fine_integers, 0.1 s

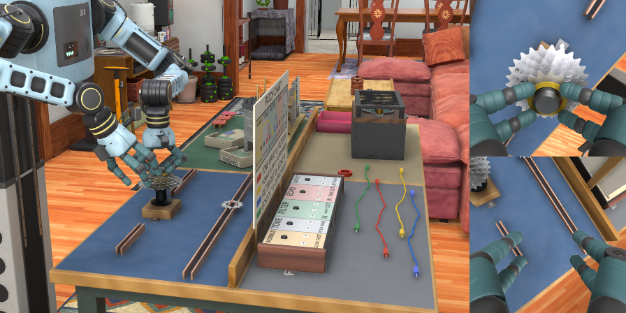R 374 -242 1009, 41 34 -85, 83 -54 18, 61, tips 19 -39 131, 19 39 131, -19 39 131, -19 -38 131. L 327 8 925, 0 1 -100, -86 -50 0, 24, tips 19 19 109, 19 -21 109, -19 -21 110, -19 20 109. Base. Camera 899 -1581 1482, -22 93 -29, 97 23 -1
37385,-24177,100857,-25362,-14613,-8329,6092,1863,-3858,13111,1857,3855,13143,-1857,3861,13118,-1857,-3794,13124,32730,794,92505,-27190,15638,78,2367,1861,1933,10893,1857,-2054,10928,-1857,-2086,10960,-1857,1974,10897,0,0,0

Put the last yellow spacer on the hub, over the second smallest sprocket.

37390,-24184,100855,-25364,-14617,-8329,6099,1902,-3920,13106,1857,3855,13149,-1857,3848,13124,-1857,-3913,13121,32697,736,92096,-27192,15648,59,878,1862,1469,10643,1857,-1340,10512,-1857,-1563,10727,-1857,1398,10594,0,3,-1
